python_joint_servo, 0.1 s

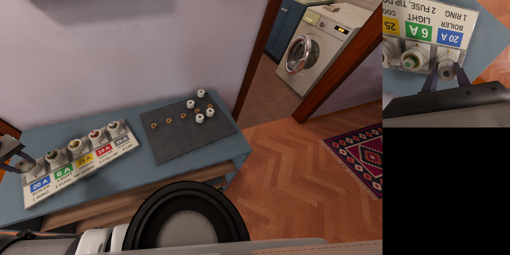R joints -96 91 94 61 87 87 158, 507 599 883, 0 0 -100, -84 54 0, 39. Torso joints 638. Base. Camera 243 -5 1420, 60 -4 -80, -6 -100 0
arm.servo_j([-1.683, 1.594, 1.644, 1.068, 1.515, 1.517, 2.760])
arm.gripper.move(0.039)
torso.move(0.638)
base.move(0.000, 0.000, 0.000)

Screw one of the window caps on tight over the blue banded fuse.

arm.servo_j([-1.683, 1.592, 1.644, 1.068, 1.517, 1.517, 2.892])
arm.gripper.move(0.054)
